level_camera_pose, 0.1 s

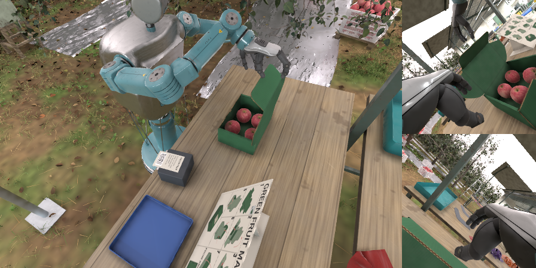R 221 452 620, 31 93 -18, 82 -36 -45, 57, tips 15 11 124, 21 83 125, 4 83 125. L 203 593 870, 24 91 -35, -52 42 74, 59, tips 15 -10 124, 22 -84 125, 4 -84 125. Base. Camera 810, -5 78 63, 100 6 0
R555613405531593482582464455057t500500500i500500500m500500500 L551648468524591465448542574059t500500500i500500500m500500500 B500500500

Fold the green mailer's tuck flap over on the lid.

R561616403515598492586482451057i500499500 L551648468524591465448542574060
